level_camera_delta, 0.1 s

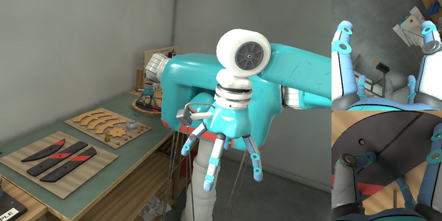R -98 621 1508, -6 99 -12, 48 13 87, 53, tips 0 -33 123, 87 0 116, 0 34 123, -86 0 117. L 124 261 357, 0 100 0, -89 0 46, 126, tips 0 73 123, 73 0 123, 0 -73 123, -73 0 123. Base. Camera 1504, 3 40 92, 100 -7 0

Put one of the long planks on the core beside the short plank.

R500500500500500500503t500498500i500500501m500503500r501500500 B500500500
